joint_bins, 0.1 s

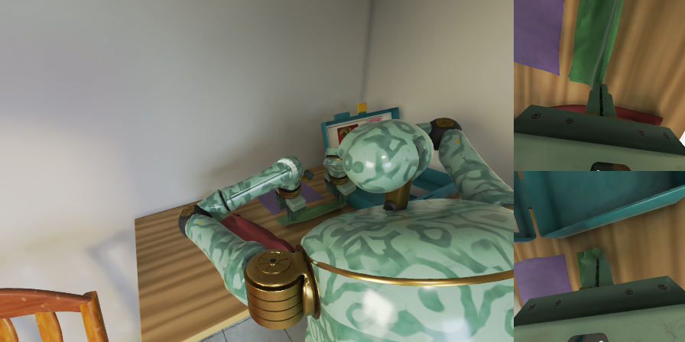R joints 142 20 -110 106 -121 106 -54, 582 -109 59, 31 -27 -91, -94 -25 -24, 2. L joints 107 34 -67 123 124 -127 52, 529 97 61, 28 -12 -95, -94 -24 -25, 2. Torso joints 88. Base. Camera -150 305 544, 91 -14 -40, -18 -98 -8

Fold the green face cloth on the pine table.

127 130 128 136 123 126 137 0 127 128 125 134 124 128 133 0 128 128 128 128
